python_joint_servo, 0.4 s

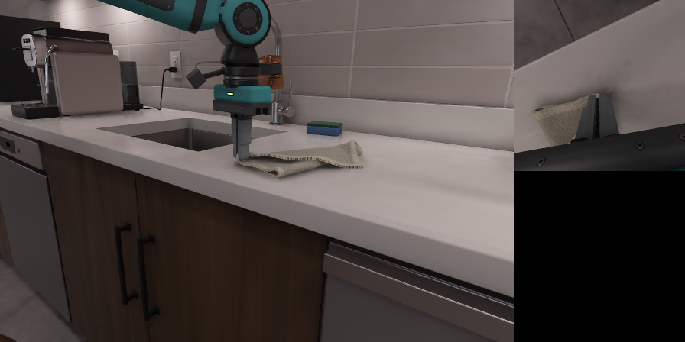R joints 36 6 99 0 74 -26, 590 -382 899, 0 0 -100, 18 98 0, 4. Camera 129 -777 1041, 76 59 -28, 62 -79 2
arm.servo_j([0.626, 0.107, 1.731, 0.001, 1.297, -0.447])
arm.gripper.move(0.004)

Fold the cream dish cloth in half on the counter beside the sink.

arm.servo_j([0.625, 0.107, 1.739, 0.003, 1.288, -0.445])
arm.gripper.move(0.000)
